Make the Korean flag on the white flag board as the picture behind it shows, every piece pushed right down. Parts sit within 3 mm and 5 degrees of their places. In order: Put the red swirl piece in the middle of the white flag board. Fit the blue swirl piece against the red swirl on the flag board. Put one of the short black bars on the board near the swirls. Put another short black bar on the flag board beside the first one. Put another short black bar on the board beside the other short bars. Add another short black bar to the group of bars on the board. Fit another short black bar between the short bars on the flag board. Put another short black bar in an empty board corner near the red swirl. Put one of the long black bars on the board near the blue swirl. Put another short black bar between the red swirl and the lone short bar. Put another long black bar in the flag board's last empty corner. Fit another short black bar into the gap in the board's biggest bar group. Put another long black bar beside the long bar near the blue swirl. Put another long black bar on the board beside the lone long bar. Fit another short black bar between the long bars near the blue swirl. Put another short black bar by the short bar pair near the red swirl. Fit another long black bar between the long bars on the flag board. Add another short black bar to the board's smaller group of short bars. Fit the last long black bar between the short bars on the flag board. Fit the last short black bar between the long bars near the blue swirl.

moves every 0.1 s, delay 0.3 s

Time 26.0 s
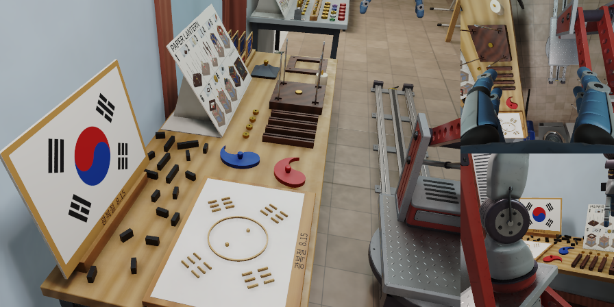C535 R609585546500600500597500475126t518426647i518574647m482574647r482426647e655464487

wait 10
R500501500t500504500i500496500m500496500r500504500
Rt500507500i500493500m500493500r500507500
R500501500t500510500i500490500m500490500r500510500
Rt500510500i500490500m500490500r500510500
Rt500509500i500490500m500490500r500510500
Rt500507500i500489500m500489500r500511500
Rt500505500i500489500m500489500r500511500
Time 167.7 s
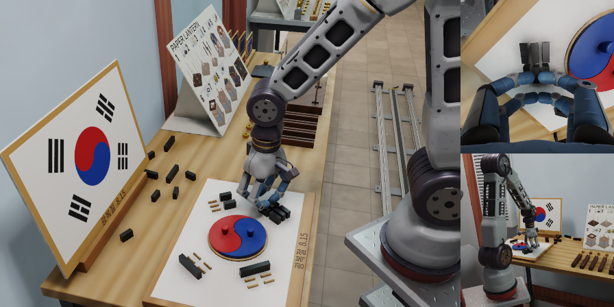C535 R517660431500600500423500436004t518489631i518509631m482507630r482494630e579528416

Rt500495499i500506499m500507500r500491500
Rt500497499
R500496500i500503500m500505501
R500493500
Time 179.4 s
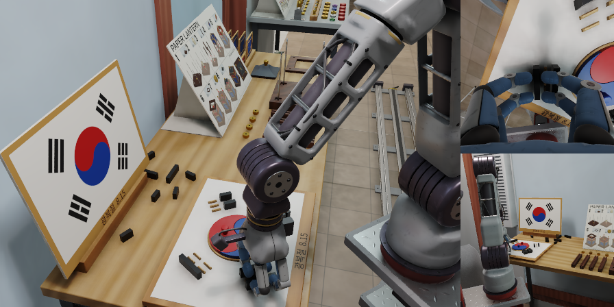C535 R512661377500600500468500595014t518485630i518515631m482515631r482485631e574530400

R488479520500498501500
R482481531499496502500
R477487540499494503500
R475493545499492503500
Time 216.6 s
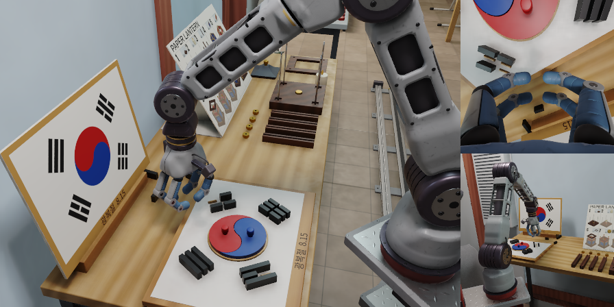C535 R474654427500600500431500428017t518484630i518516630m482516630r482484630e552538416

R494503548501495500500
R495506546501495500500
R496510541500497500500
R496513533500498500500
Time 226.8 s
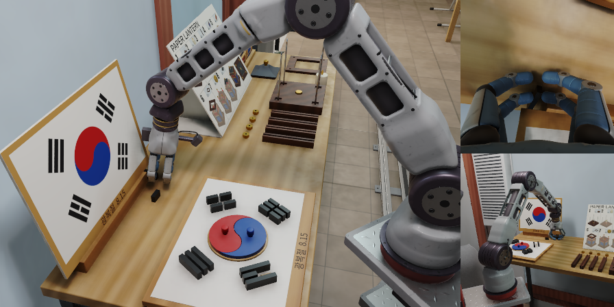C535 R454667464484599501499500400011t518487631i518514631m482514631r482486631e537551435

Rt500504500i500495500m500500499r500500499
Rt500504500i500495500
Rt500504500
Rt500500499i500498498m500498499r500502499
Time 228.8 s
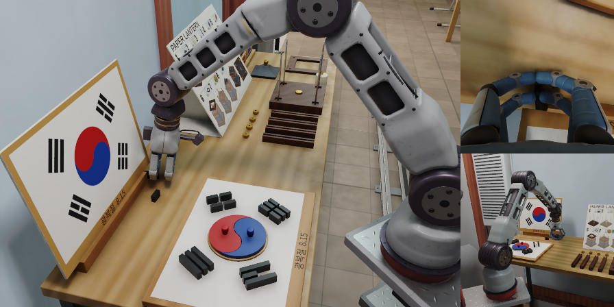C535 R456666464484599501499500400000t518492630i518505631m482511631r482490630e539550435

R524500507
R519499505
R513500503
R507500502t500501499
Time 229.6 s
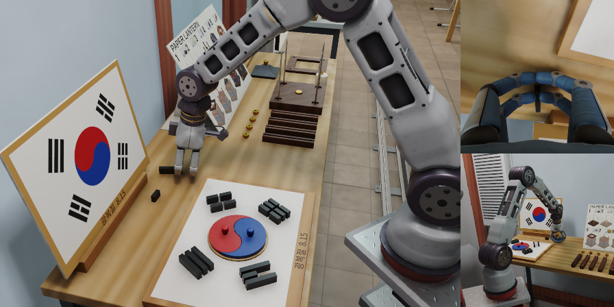C535 R470666468484599501499500400000t518492630i518505631m482511631r482490630e547544436

R500496500
R501491499499500500500
R505481495499498500500
R510474490500495500500
R519474480500492500500
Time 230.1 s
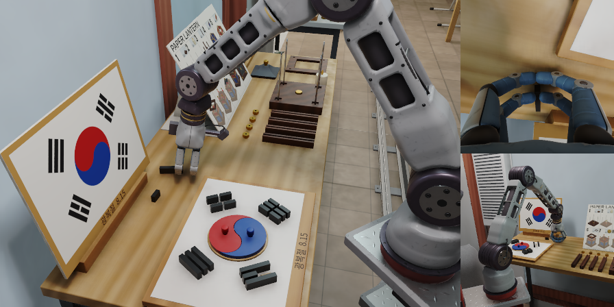C535 R470664468484599501499500400000t518492630i518505630m482510631r482490630e548544436

R528480472500490500500
R534487467500489500500
R535494465500489500500
R535499464500489499500
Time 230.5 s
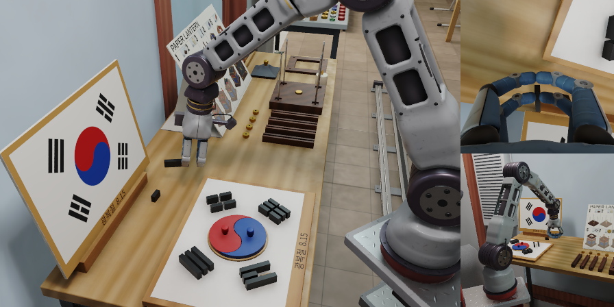C535 R476655462484599499508500400000t518492630i518505630m482510631r482490630e555539432

R534501466499489499500
R530503469499490500500
R526504474500493500500
R519507481500496499500
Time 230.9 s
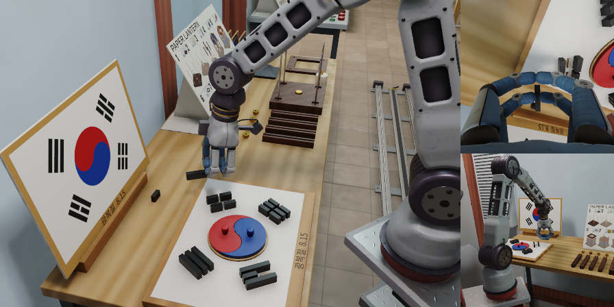C535 R491652447485599497524501403000t518492630i518505630m482510631r482490630e569532424

R512508488
R505507494499499500500
R502504498
hold
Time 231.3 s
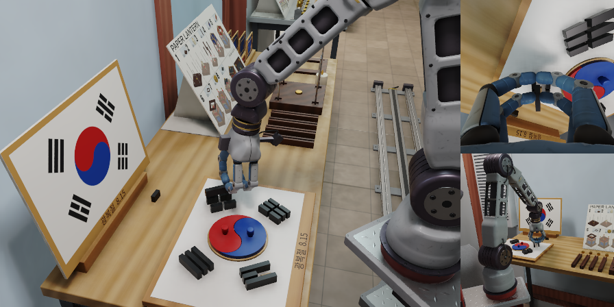C535 R501655437485599495533500405000t518492630i518505630m482510631r482490630e577529419

hold
hold
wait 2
R500502500
R500504500
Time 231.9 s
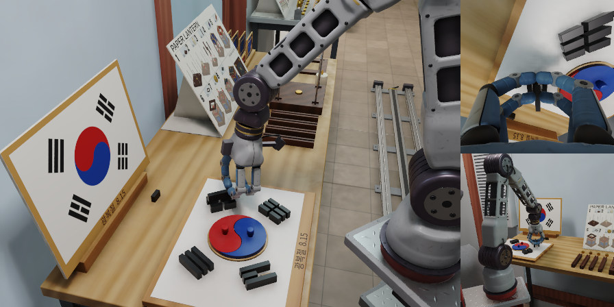C535 R502656436485599494533500406000t518492630i518505630m482510631r482490630e577529419

R500505500
R500506501
R500506501
R500505500
Rt500502499i500497498
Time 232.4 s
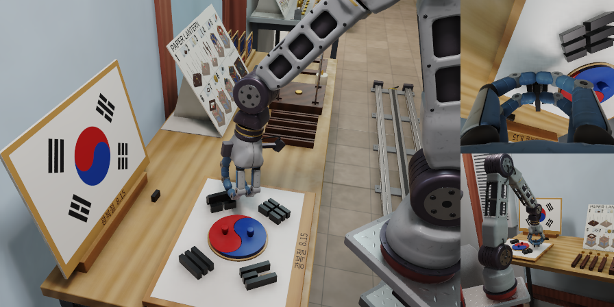C535 R502658436485599494533500406000t518492630i518505630m482510631r482490630e576529419

R500503500i500497498
R500504500i500497499
R500505500i500498499
R500504500t500501499
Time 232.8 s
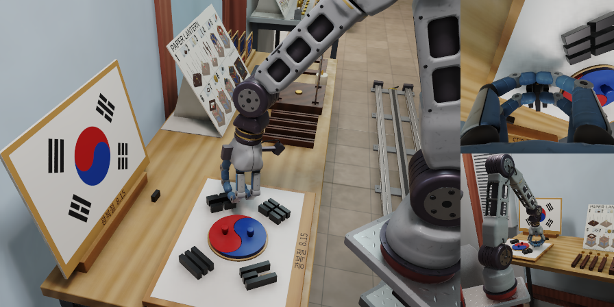C535 R502660436485599494533500406000t518492630i518505630m482510631r482490630e574530420

R500504500
R500500500
hold
hold
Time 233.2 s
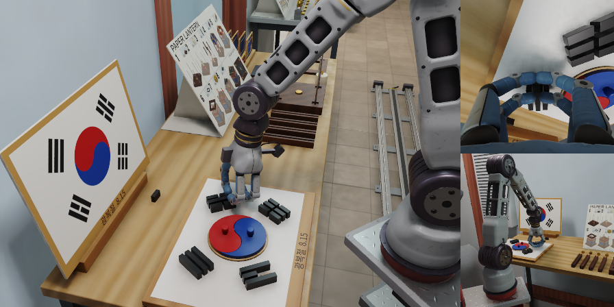C535 R502661436485599494533500406000t518492630i518505630m482511630r482490630e573530420

hold
hold
hold
hold
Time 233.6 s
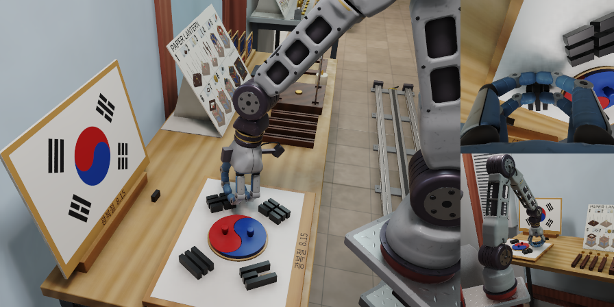C535 R502661436485599494533500406000t518492630i518505630m482510630r482490630e573530420

R500499500t500498500i500502499m500500499r500500499
Rt500494501i500508501m500503500r500497500
R500500500t500492501i500510501m500505500r500495500
Ri500509501m500505501r500495501
Rt500497500
Rm500502500
Rr500499500
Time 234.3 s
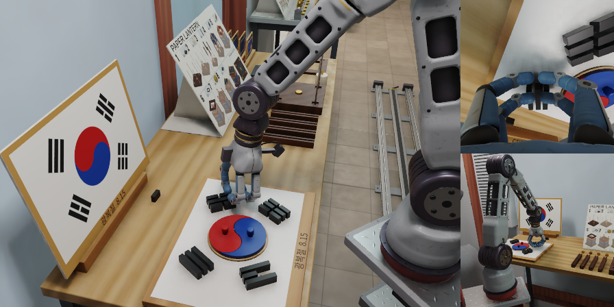C535 R502661436485599494533500406008t518487631i518511631m482512630r482487630e573530420

R500496500
R501492499
R502494495
R503499491
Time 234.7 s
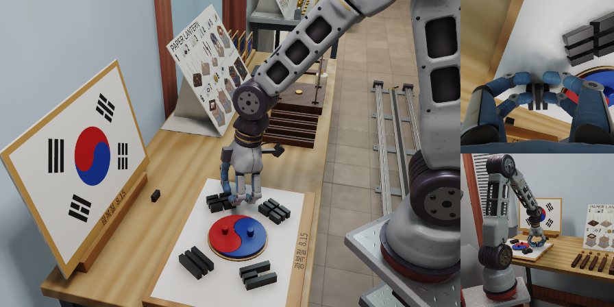C535 R502661436485599494533500406016t518484631i518516631m482516631r482484631e573530420

R503503492
R502505495
R500505498
R500504499
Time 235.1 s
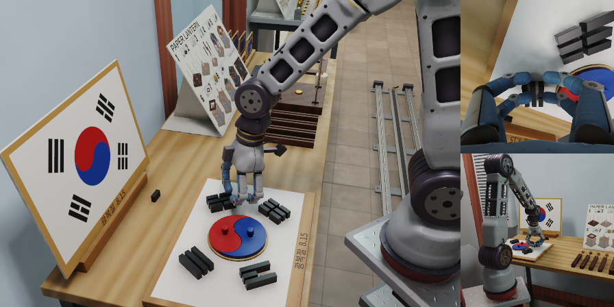C535 R503659433485599494533500406016t518484631i518516631m482516631r482484631e576529419

R500503500
R500501500
R499497500
R497494500501501500500
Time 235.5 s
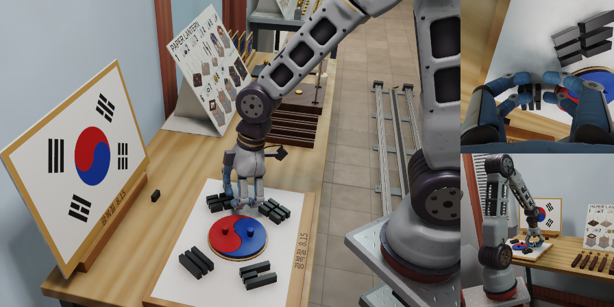C535 R503661432485599494533500406016t518484631i518516631m482516631r482484630e574529419

R487490503501504499500
R475488505501508498500t500498500i500501500m500501500r500498500
R463490507501515496500t500495500i500505500m500505500r500495500
R456494509501520495500t500492500i500508500m500508500r500492500
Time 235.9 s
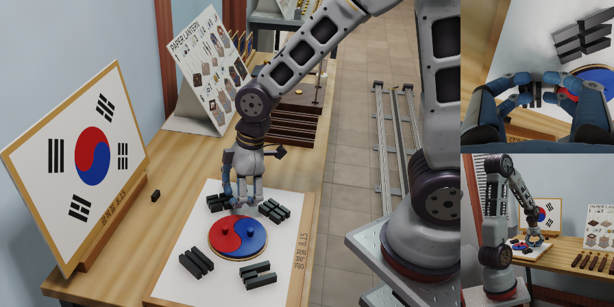C535 R502659433485599495532500405016t518484631i518516631m482516631r482484630e575529418

R452498509500522495500t500493500r500493500
R452500509500523495500i500505500m500505500r500495500
R453502509500523495500
R455504509500522496500
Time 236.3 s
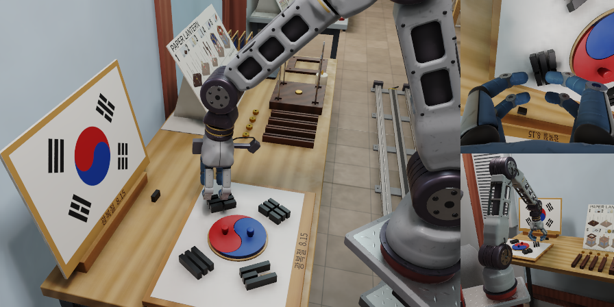C535 R486656436491600499509500400027t518478631i518521631m482521631r482479630e566532419

R460507508499519497500
R467511507499515497500
R478513505500509498500
R488513502
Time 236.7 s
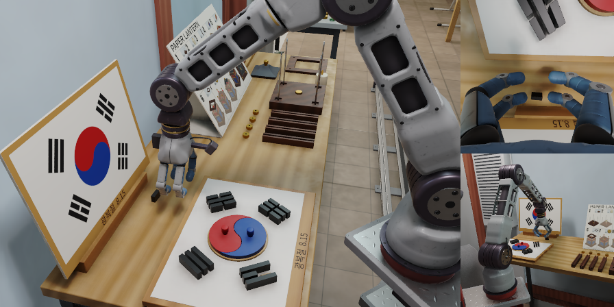C535 R466657440498600501476500403034t518475631i518525631m482525631r482475631e548541422

R495508501
R499505500
hold
R500501500
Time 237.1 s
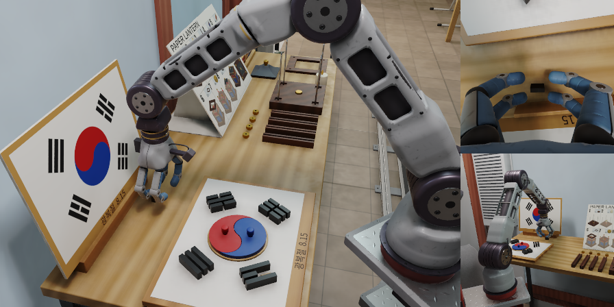C535 R458662442501600500465501406034t518475631i518525631m482525631r482475631e537549424

hold
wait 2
R500503500
R500506501t500503500i500498500m500498500r500502500
R500507501t500507500i500495500m500495500r500505500
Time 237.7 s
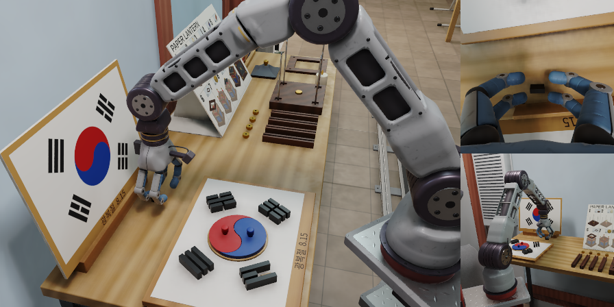C535 R458663442500600500466500406034t518475631i518525631m482525631r482475631e536550424

R500505500t500506500i500495500
Ri500495500m500495500r500505500
R500501500i500495500m500495500r500505500
Rt500501500i500495500m500495500r500505500
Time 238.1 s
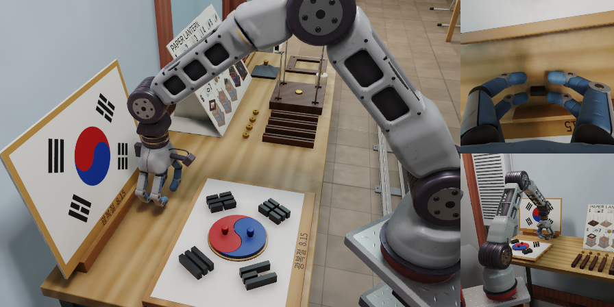C535 R458665442500600500466500406027t518480631i518522631m482522631r482478631e536550425

Rt500502500m500499500r500501500
Rt500498499i500499499
Rt500500499i500497498m500495498r500505498
Rt500501498i500496497m500494497r500506497
